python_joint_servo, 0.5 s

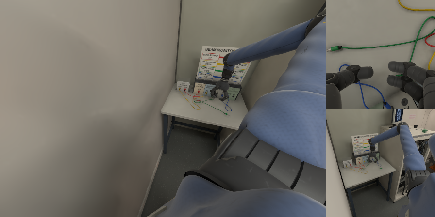R joints -4 113 -34 85 -54 26 94, 454 -965 80, 0 0 -100, 99 -10 0, 27, tips 0 -25 159, 15 24 160, -15 24 160. Torso joints 687. Base. Head -39 40. Camera 120 -63 662, 60 -47 -65, -62 -78 0
arm.servo_j([-0.068, 1.979, -0.587, 1.490, -0.935, 0.446, 1.632])
arm.gripper.move(0.027)
arm.move_thumb(0.000, -0.025, 0.159)
arm.move_index(0.015, 0.024, 0.160)
arm.move_middle(-0.015, 0.024, 0.160)
torso.move(0.687)
base.move(0.000, 0.000, 0.000)
head.move(-0.672, 0.700)

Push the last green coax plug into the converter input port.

arm.servo_j([0.240, 1.981, -0.834, 1.621, -0.980, 0.366, 2.277])
arm.gripper.move(0.026)
arm.move_thumb(0.000, -0.026, 0.159)
